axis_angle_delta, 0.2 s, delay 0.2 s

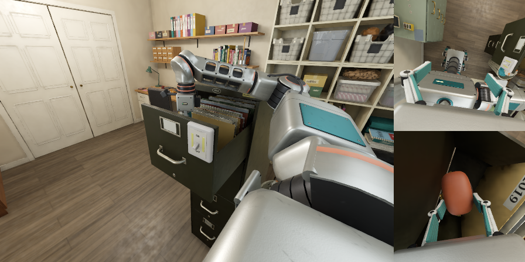R 475 -486 162, 1 -2 -100, 57 -82 2, 76. L 342 -26 513, 0 0 -100, 0 -100 0, 144. Camera 98 -71 470, 55 -69 -46, -78 -62 0

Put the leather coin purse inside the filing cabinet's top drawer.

right position: 0.1 -0.1 -9.6; rotation: 0.74 -0.67 0.07 0.4; gripper: 6.6
left position: 0.0 0.0 0.0
